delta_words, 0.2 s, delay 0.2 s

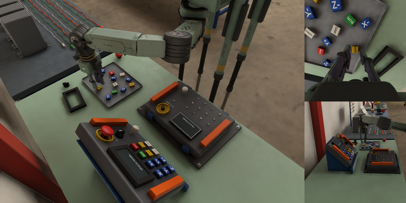R -279 666 668, 0 100 0, -47 0 -88, 26. Base. Camera 716, -3 77 63, 100 3 0

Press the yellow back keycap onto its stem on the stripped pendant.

R right 1 down 19 open 2 B500500500
